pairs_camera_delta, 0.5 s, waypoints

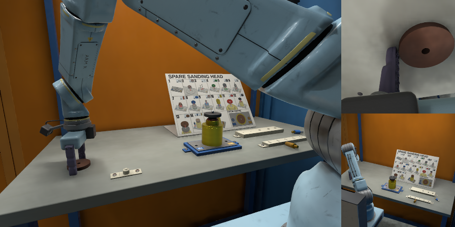R -261 129 507, 1 98 19, 21 18 -96, 71. Camera 229, -1 -98 -18

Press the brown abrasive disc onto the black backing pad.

position x=+1 y=+0 z=+0 rotation rx=-0.1 ry=-0.6 rz=+0.0 grip=-43
